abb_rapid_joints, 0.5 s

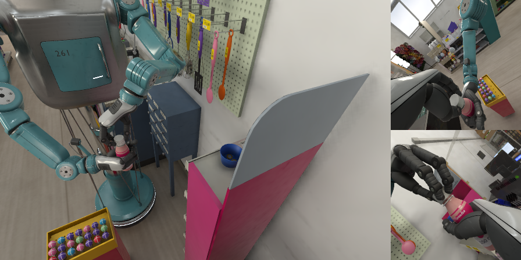R joints 53 4 -108 35 -139 -54 -61, 473 94 70, -32 95 5, 95 32 6, 0, tips 41 47 118, 18 35 103, 6 30 81. L joints 55 19 -48 84 72 -79 -33, 482 43 145, 0 0 -100, -18 98 0, 18, tips 4 -30 122, 22 -59 124, 5 -67 125. Torso joints 626. Camera 981 17 581, -64 40 -66, 49 87 5
T_ROB_R: MoveAbsJ [53.5,3.9,-107.9,34.6,-138.9,-53.9,-61.1], vmax, fine, tool0;
T_ROB_R: g_MoveTo 0.0;
T_ROB_R: Set_thumb [40.7,47.4,117.8];
T_ROB_R: Set_index [18.5,34.6,102.7];
T_ROB_R: Set_middle [5.5,30.3,81.2];
T_ROB_L: MoveAbsJ [55.5,19.4,-48.4,83.6,72.4,-78.9,-33.0], vmax, fine, tool0;
T_ROB_L: g_MoveTo 18.3;
T_ROB_L: Set_thumb [3.7,-29.7,122.5];
T_ROB_L: Set_index [22.1,-59.1,123.6];
T_ROB_L: Set_middle [4.8,-67.0,125.3];
Set_torso [626.3];

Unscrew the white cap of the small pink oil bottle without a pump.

T_ROB_R: MoveAbsJ [53.2,4.4,-107.2,35.9,-138.4,-52.9,-63.0], vmax, fine, tool0;
T_ROB_R: Set_thumb [40.1,55.9,115.0];
T_ROB_R: Set_index [16.0,27.3,96.7];
T_ROB_R: Set_middle [5.5,30.9,76.8];
T_ROB_L: MoveAbsJ [48.4,17.5,-51.2,104.1,27.5,-88.9,39.0], vmax, fine, tool0;
T_ROB_L: g_MoveTo 4.0;
T_ROB_L: Set_thumb [24.7,-63.8,108.0];
T_ROB_L: Set_index [19.5,-42.7,115.6];
T_ROB_L: Set_middle [4.2,-51.3,119.6];
